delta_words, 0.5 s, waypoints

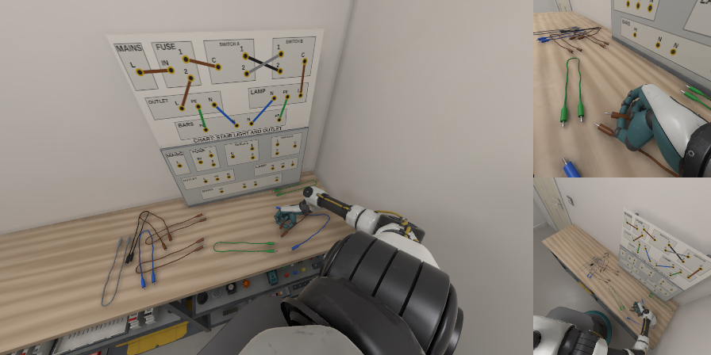R 67 734 450, -33 84 -42, -79 0 62, 0, tips 17 35 106, 20 55 108, 7 43 67, -10 40 59, -21 41 54. Base. Head -43 43. Camera 750, 0 68 73, 100 0 0

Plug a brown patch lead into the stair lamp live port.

R right 3 up 15 away 12 tipnear 2 cw 6 tipright 3t501509495i500491495m500501497r500501497l500501498 B500500500 E499500
